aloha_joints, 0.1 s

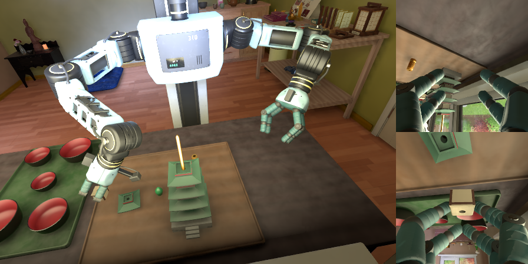R joints 88 34 -99 75 66 -109 48, 540 -321 110, -9 -61 -79, 99 -15 1, 26, tips 18 -21 131, 19 22 131, -19 7 126, -19 -7 127. L joints 59 74 -57 114 96 -60 -110, 499 218 169, 35 -51 -79, 82 57 -1, 52, tips 18 34 131, 19 -34 131, -19 -34 131, -19 34 131. Torso joints 590. Base. Camera 943 -47 567, -78 6 -62, 14 99 -8
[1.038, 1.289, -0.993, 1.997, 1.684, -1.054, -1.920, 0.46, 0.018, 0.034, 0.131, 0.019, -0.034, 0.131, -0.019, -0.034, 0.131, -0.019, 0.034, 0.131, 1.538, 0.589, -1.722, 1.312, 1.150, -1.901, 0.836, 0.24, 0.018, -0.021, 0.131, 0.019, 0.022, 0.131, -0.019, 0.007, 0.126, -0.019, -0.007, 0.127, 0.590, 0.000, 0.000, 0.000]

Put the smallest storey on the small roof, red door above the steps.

[1.068, 1.296, -1.035, 1.998, 1.689, -1.038, -1.923, 0.46, 0.018, 0.034, 0.131, 0.019, -0.034, 0.131, -0.019, -0.034, 0.131, -0.019, 0.034, 0.131, 1.578, 0.625, -1.732, 1.446, 1.109, -1.870, 0.732, 0.11, 0.018, -0.010, 0.128, 0.019, 0.005, 0.125, -0.019, 0.005, 0.126, -0.019, -0.005, 0.126, 0.593, 0.000, 0.000, 0.000]
